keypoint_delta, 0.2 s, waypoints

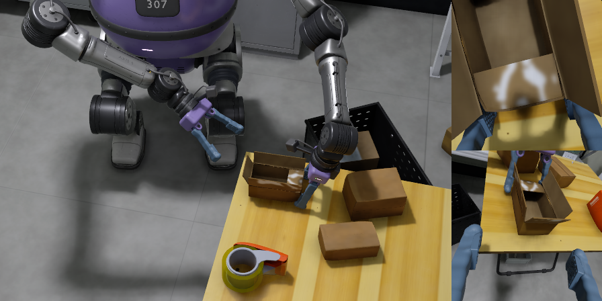R 9 1413 1239, 74 49 -46, -49 -8 -87, 100. L 200 1479 1144, -30 95 5, 18 1 98, 78. Camera 2042, 0 76 65, 100 0 0

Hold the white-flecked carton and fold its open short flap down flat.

R513508505505484481485498493 L489500503503500493499500513
